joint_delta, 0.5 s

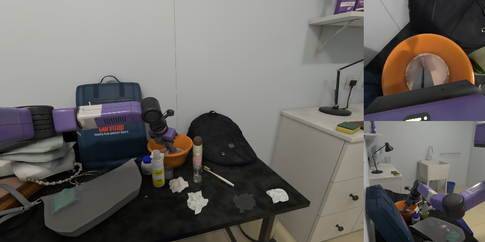R joints -6 71 90 94 131 72 -52, 823 -419 62, 38 -31 -87, -63 -78 0, 3. Torso joints 346. Camera 136 -315 470, 91 -21 -36, -23 -97 -1

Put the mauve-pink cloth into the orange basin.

R500498501499502498499499
